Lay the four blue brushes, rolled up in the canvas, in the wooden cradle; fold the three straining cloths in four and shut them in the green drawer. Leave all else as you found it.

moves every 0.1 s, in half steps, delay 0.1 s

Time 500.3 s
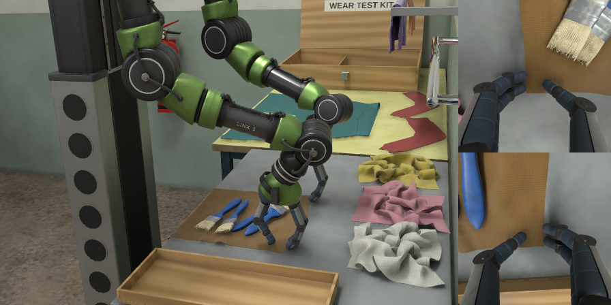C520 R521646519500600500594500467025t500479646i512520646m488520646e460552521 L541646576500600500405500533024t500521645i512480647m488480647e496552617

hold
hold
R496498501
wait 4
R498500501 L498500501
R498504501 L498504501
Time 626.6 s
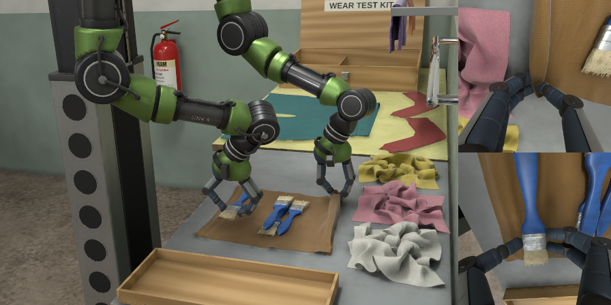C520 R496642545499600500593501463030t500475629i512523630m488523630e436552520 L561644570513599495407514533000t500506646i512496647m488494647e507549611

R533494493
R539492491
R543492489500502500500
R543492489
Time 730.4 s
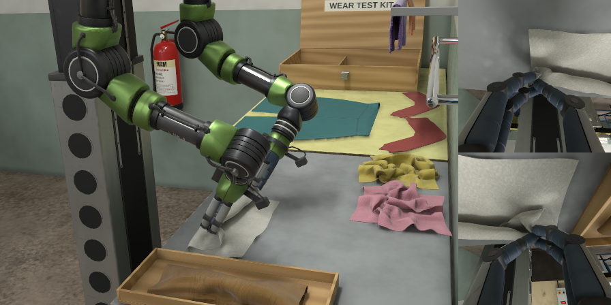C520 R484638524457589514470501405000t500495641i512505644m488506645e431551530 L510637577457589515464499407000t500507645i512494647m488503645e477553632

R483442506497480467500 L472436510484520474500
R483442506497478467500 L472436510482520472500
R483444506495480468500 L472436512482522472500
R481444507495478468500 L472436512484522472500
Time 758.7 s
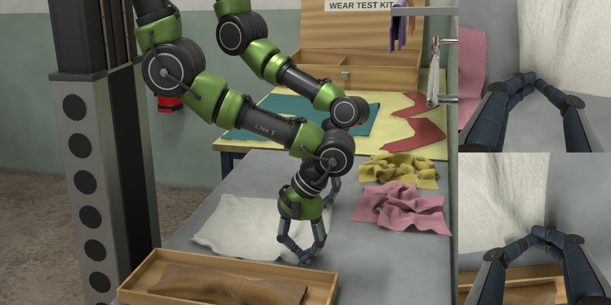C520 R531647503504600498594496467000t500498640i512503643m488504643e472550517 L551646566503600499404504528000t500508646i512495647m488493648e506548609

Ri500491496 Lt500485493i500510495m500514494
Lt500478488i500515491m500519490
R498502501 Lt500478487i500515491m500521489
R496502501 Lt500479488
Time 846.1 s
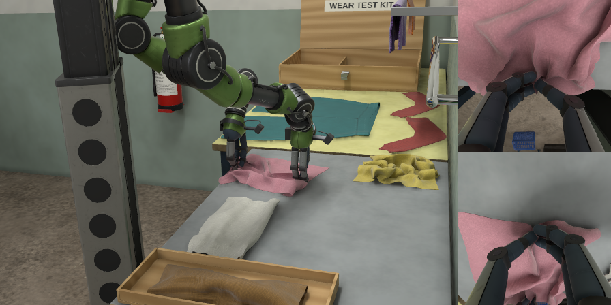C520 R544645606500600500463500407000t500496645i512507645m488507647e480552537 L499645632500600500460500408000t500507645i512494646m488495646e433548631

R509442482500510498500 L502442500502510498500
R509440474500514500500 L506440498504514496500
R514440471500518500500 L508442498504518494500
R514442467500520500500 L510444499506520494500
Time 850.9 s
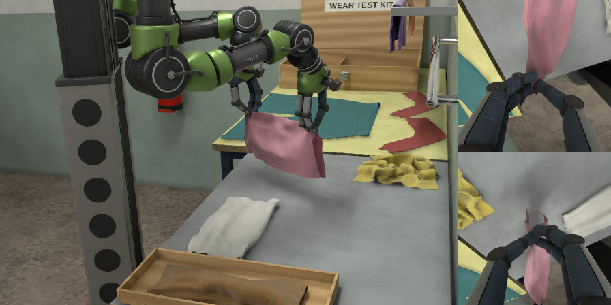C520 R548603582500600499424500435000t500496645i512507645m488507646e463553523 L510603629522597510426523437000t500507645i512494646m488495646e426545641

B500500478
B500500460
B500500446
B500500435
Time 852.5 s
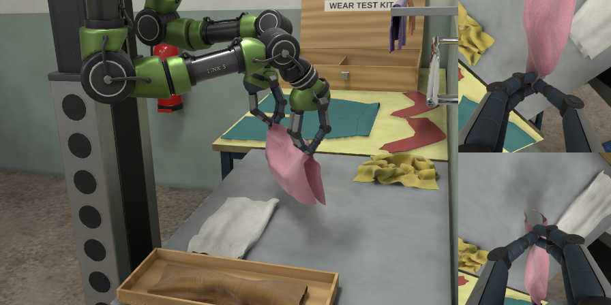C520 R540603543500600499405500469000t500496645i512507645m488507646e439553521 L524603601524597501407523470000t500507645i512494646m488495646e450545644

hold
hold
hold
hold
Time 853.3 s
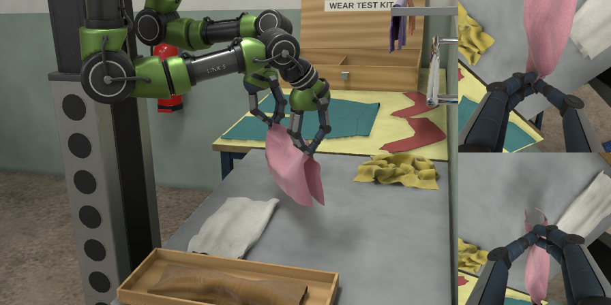C520 R540603543500600499405500469000t500496645i512507645m488507646e439553521 L524603601524597501407523470000t500507645i512494646m488495646e450545644

hold
hold
hold
hold
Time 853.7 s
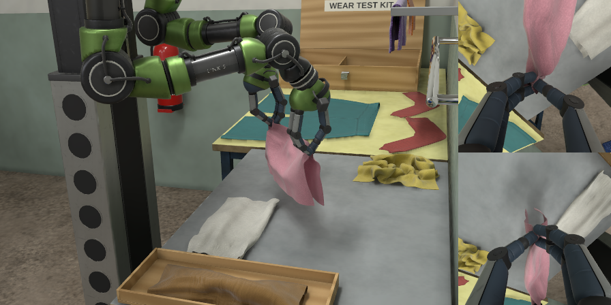C520 R540603543500600499405500469000t500496645i512507645m488507646e439553521 L524603601524597501407523470000t500507645i512494646m488495646e450545644

hold
R500498489500502500500 L507498491499504498500
R504498475500504500500 L519498481501508496500
R509498459499506498500 L535498467500512494500
R513498447499508498500 L545498454501516491500
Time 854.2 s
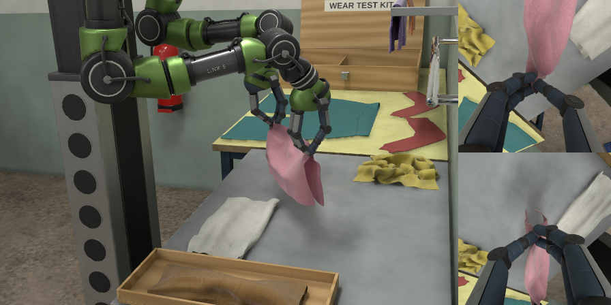C520 R540603542500600499405500470000t500496645i512507645m488507646e439553521 L525603600525597501407524472000t500507645i512494646m488495646e451546644

R517498439499510498500 L554498447501518491500
R517498435499512498500 L555496447500520489500
R517498433499512498500 L557496446499520490500
R515498433499512496500 L555496447499520490500
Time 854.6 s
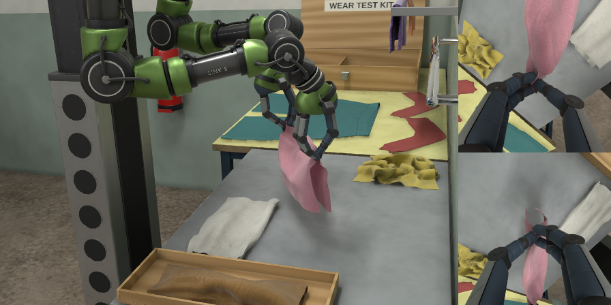C520 R543603533501600499403501474000t500496645i512507645m488507646e439553522 L533603592529596499406528480000t500507645i512494646m488495646e460549642

R515498433499512496500 L555496447499520490500
R513498434499512496500 L555498445500520489500
R514498436499512498500 L555498445500520489500
R514498436499512498500 L555498445500520489500
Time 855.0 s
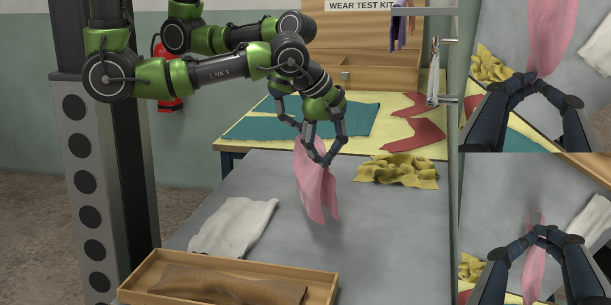C520 R546603522502600499402502481000t500496645i512507645m488506646e441553523 L542603584534594495406533490000t500507645i512494646m488495646e469551637

R513500440499512498500 L555500445499518490500
R510502445499514498500 L555500445499516490500
R509502448499514498500 L555502445499514492500
R507502449499516498500 L553502445499512492500
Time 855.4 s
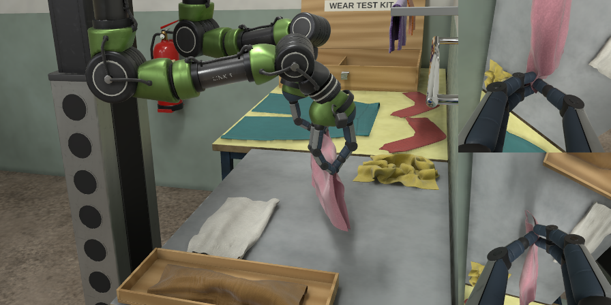C520 R548603513503600499401503487000t500496645i512507645m488506646e443553523 L551603575538592491408538500000t500507645i512494646m488495646e478553632

R507502449500516500500 L552502443499512492500
R508504451500516500500 L552502443499514492500
R507504449500516500500 L554502443499514490500
R508502451500514500500 L553504445499514492500
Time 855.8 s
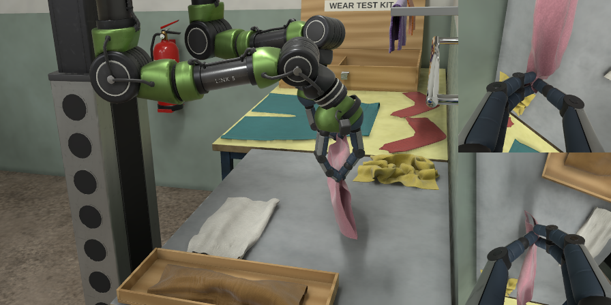C520 R550604504503600499400503496000t500496645i512507645m488506646e446553523 L560604566541590488410542506000t500507645i512494646m488495646e486553625

R507502453500514500500 L550504449499512492500
R505502460500512500500 L544502455499510492500
R503502467500510500500 L534502463500508494500
R502500476500508500500 L524500472501506496500
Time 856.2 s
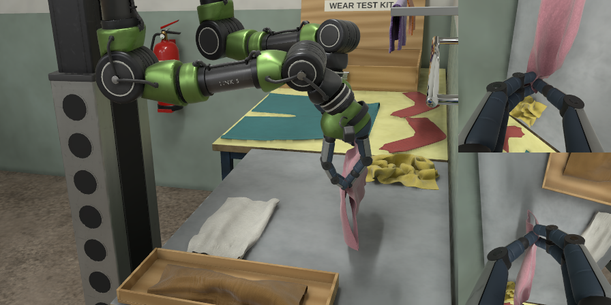C520 R551604497503600499400503504000t500496645i512507645m488506646e449553522 L569604557544588485412546512000t500507645i512494646m488495646e493552619

hold
R500498494 L506498494499504498500
hold
hold
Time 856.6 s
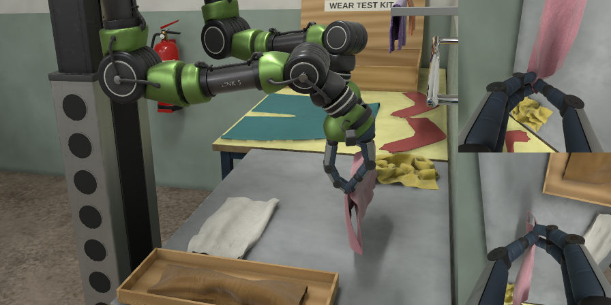C520 R552605493503600499400503507000t500496645i512507645m488506646e450553522 L572604553546588484413548515000t500507645i512494646m488495646e496552616

hold
hold
hold
hold
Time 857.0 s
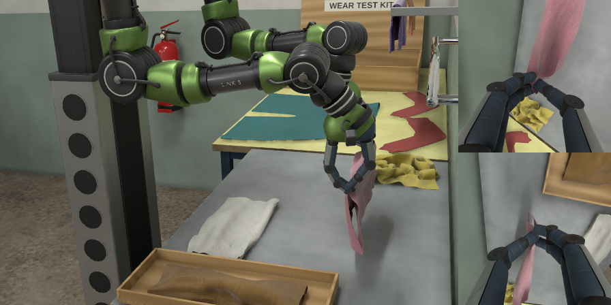C520 R552604493503600499400503507000t500496645i512507645m488506646e450553522 L572604553546587484414548516000t500507645i512494646m488495646e496552616

hold
hold
hold
hold
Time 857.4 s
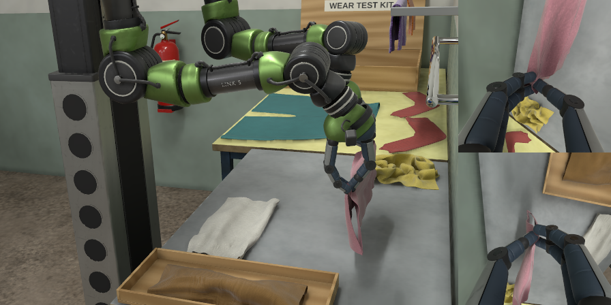C520 R552604493503600499400503507000t500496645i512507645m488506646e450553522 L572604553546587484414548515000t500507645i512494646m488495646e496552616

hold
R492510503 L494510502501498504500
R487522505 L489522506503498508500
R479538507 L482538509504498511500
R472548510499502498500 L474548511507500514500
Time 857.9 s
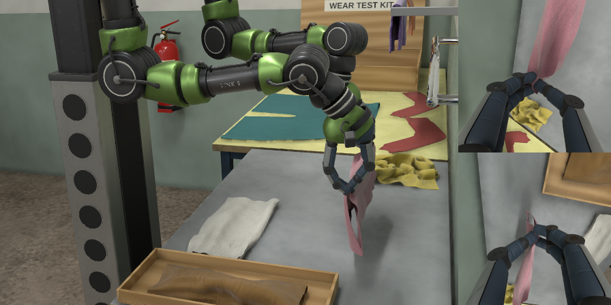C520 R551606493503600499400503507000t500496645i512507645m488506646e449553522 L572606554545588484413547515000t500507645i512494646m488495646e497551616

R462552513500502500500 L465552514508502516500
R457554515 L459552516509502518500
R455550516501500502500 L455550516507502519500
R451550517 L453550517506502517500
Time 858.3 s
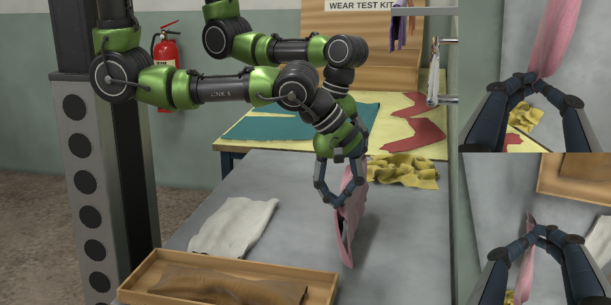C520 R546614495503600499400503508000t500496645i512507645m488506646e445553524 L567614555537592488409539517000t500507645i512494646m488495646e497551616

R451550517501500502500 L453548517506502517500
R449550518501500502500 L453548518506504517500
R451550517501500502500 L452548519506504517500
R451550517501500504500 L452550519506504517500
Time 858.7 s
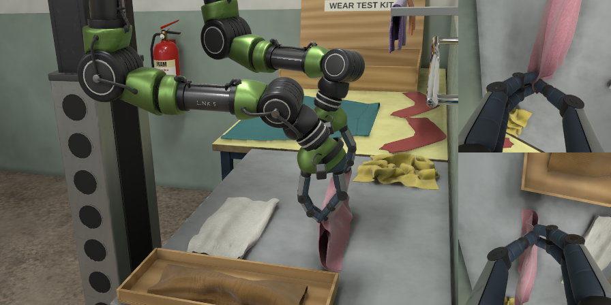C520 R539622498502600499400502508000t500496645i512507645m488506646e439553526 L560622558528596491406529519000t500507645i512494646m488495646e496552616

R451548517 L451548517508502516500
R452548519 L451548517508502516500
R450548520 L451548517506504517500
R450548520 L451548517506504517500
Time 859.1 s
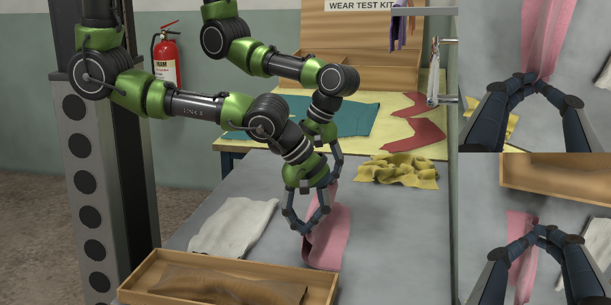C520 R531630500500600500400500508000t500496645i512507645m488506646e434552527 L552630561519598494404520522000t500507645i512494646m488495646e496552616

R449546518 L452546519506504517500
R449546518 L452546519506504517500
R451542517 L455542516506504517500
R457538515 L458538515505504515500
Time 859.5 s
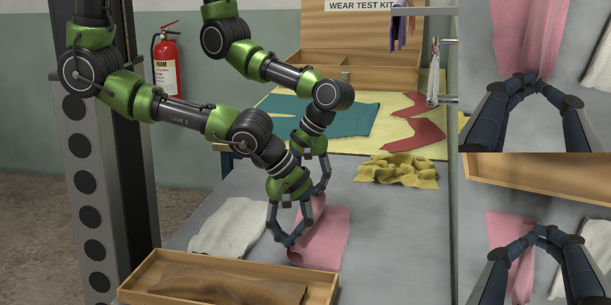C520 R523637503500600500400500508000t500496645i512507645m488506646e429551529 L544637563510599497404510524000t500506645i512494646m488495646e496552616

R464530513 L466528512504504511500
R474522509 L474520511503504508500
R481512507 L483512506
hold
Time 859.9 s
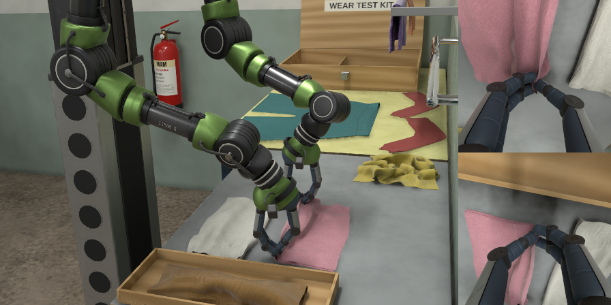C520 R518643505500600500400500508000t500496645i512507645m488506646e425550530 L538643565503600499404503527000t500506645i512494646m488495646e496551615

hold
hold
L499498503
hold
hold
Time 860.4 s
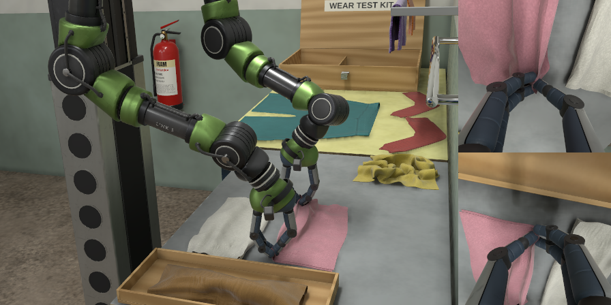C520 R516644505500600500400500508000t500496645i512507645m488506646e425550530 L537644566502600499404502527000t500506645i512494646m488495646e496551615

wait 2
R496500501t500521488m500483492 L496500501t500479488i500516492
R494500502t500511492i500494496m500491495 L494500502t500488492i500508495m500508495
R492500503t500492499i500508500m500507499 L492500503t500506498i500492499m500492499
R491498505t500481500i500518501m500516500 L491498503t500519500i500482500m500482500
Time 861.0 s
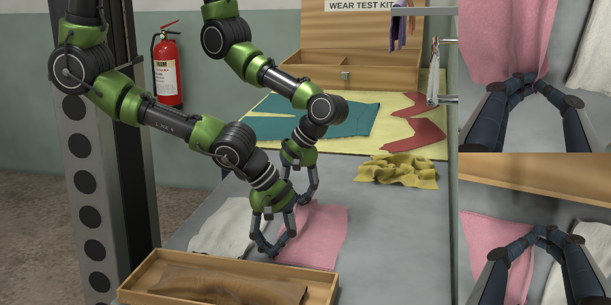C520 R516644505500600500400500508000t500496644i512507645m488506646e424550530 L537644566502600499404502527000t500507645i512494646m488495646e496551615

R489498506t500476501i500520502m500520500 L489498504t500521501i500479501m500479501
R487498507t500483501i500514501m500515501 L487498505i500485501
R487498505i500506501m500507501 L487498505t500506501i500494501m500493501
R487498505t500498500i500501500 L487498507m500498500
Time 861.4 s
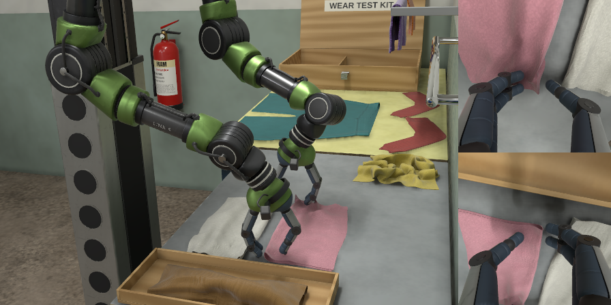C520 R515644506500600500400500508035t500473645i512526646m488525646e423550530 L535643566502600499404502527035t500527645i512474646m488475647e495552616

R487496505 L487498507
R487496505 L487496505
R487492505 L487492505
R487488505 L487488505
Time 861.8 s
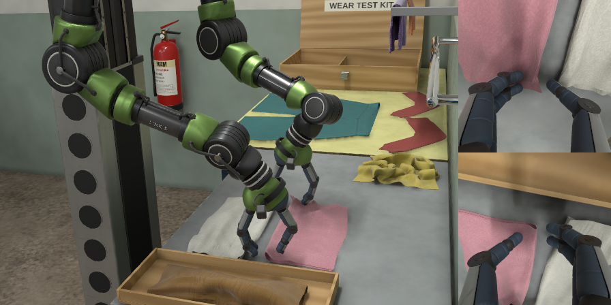C520 R513643507500600500400500508037t500472645i512526646m488526647e421549531 L534643567502600499404502527036t500527646i512474647m488474647e493552618

R487480505 L485480505
R487474505 L487474505
R489476504 L489478504
hold
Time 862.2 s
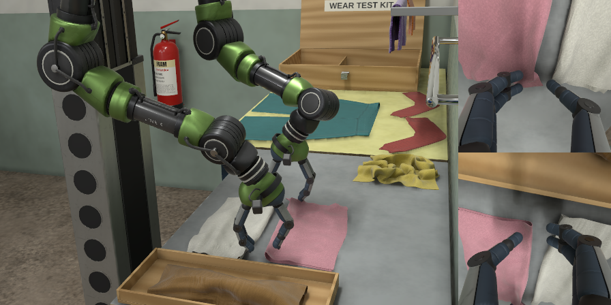C520 R511640507500600500400500508036t500472645i512526646m488526647e419548532 L532640567502600499404502527036t500527646i512474647m488474647e491552620

R497494503 L497494503
hold
hold
hold
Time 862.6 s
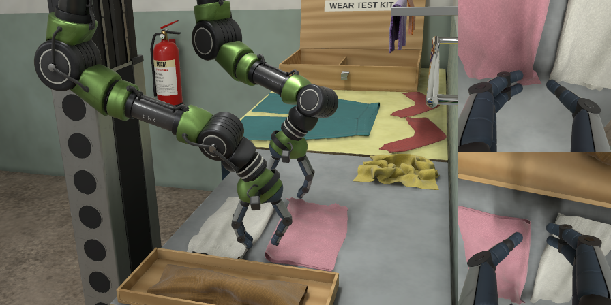C520 R510639508500600500400500508036t500472645i512526646m488526647e417548532 L531639568502600499404502527036t500527646i512474647m488474647e490553620

hold
R500486500500492500500 L501488504498500494500
R502474499500482500500 L507476508496502489500
R505462502500470500500 L514464516494504483500
R509458507499460498500 L521458522493504479500
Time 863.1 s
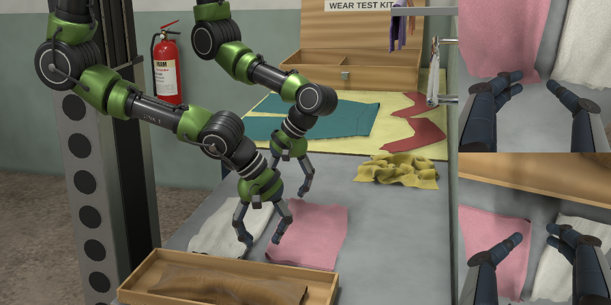C520 R511638507500600500400500504036t500472645i512526646m488526647e417548532 L532638568504600499404504528036t500527646i512474647m488474647e489553622

R512464511499454498500 L525466529494504483500
R510474511497450499500 L528474532
R510482511497450497500 L532486536500502494500
R510488509497450497500 L532490537501502496500
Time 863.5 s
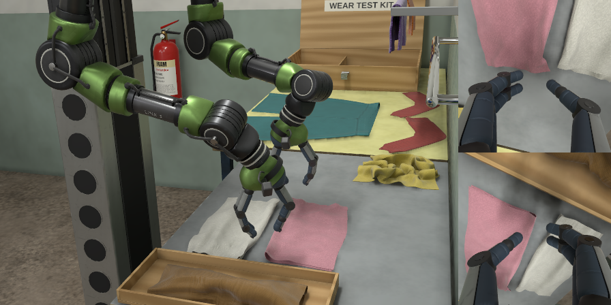C520 R512632509501600499402501481036t500472645i512526646m488526647e418548533 L536632572513599495405514529036t500527646i512474647m488474647e484553626

R510490511497450497500 L534494541501502496500
R510492511497450499500 L534494541
R509492514497450499500 L534494541499502496500
R509492514497452497500 L535494539
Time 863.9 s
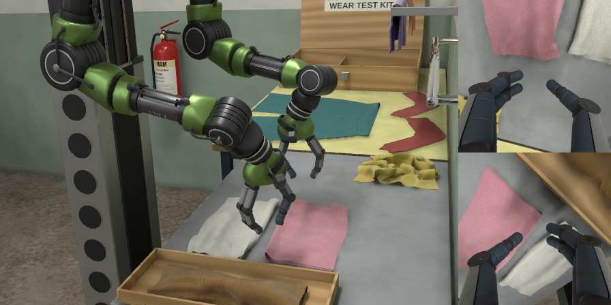C520 R514631510502600498411501455036t500472645i512526646m488526647e420548533 L541631578515599495406516530036t500527646i512474647m488474647e483553627

R510492516497452497500 L535494541499502496500
R510492516499452496500 L535494541
R512492515497450499500 L534494541501502496500
R510492516497450499500 L533494539
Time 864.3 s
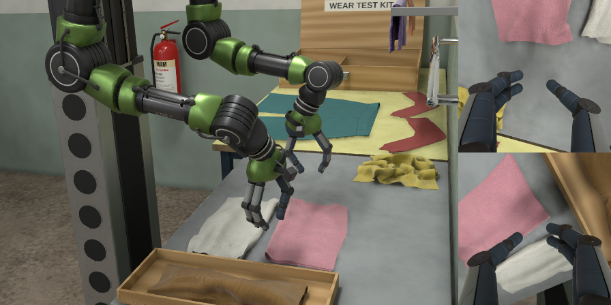C520 R516629512505600497425501433036t500472645i512526646m488526647e423549532 L547630584516598494407517531036t500527646i512474647m488474647e483553627

R510492516497450499500 L533494539501502496500
R509492514497452497500 L533494539
R508494512497454497500 L530496538
R508494512497460499500 L527496535499500496500
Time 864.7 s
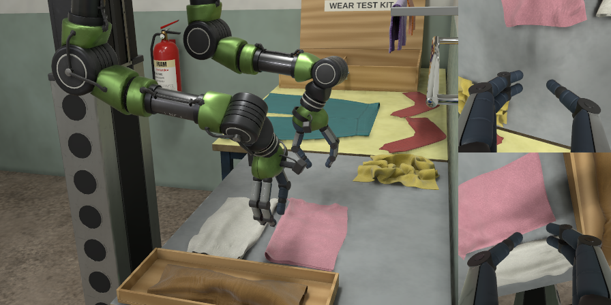C520 R518628515507600497446501416036t500472645i512526646m488526647e426550531 L553629590518598494407519532036t500527646i512474647m488474647e484553627

R507494508499468498500 L522496526
R505496507499476498500 L516496520
L508496512
R499498503500492500500 L503498508
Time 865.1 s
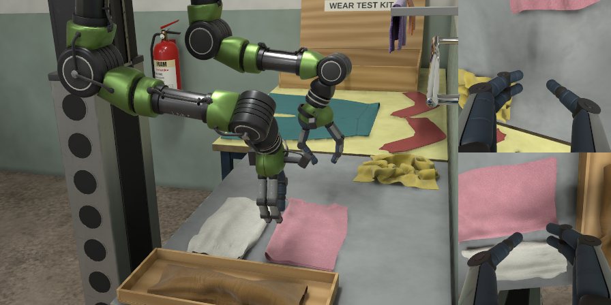C520 R519628516508600497464500407036t500472645i512526646m488526647e429551529 L557629595519598493407521532036t500527646i512474647m488474647e485553627

hold
hold
hold
B500500501
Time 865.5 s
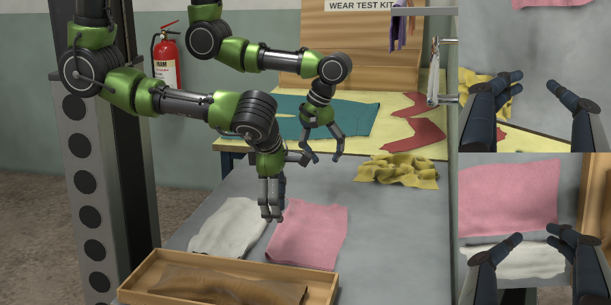C520 R519627516508600497467500405036t500472645i512526646m488526647e430551529 L557629596519598493407521532036t500527646i512474647m488474647e485553627

B501504509
B502510524
B502517543
B502523557
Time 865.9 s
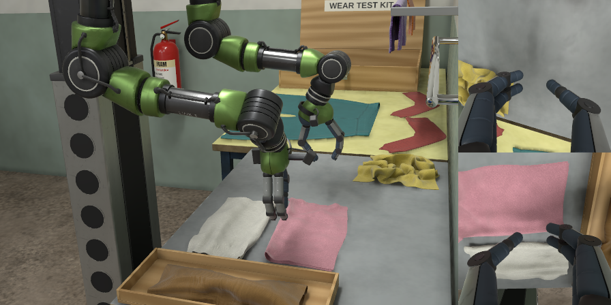C520 R523628521509600498471501404036t500472645i512526646m488526647e432551530 L558628602520598494406521528036t500527646i512474647m488474647e485553629

B503527566
B504529569
B503527568
B502524560
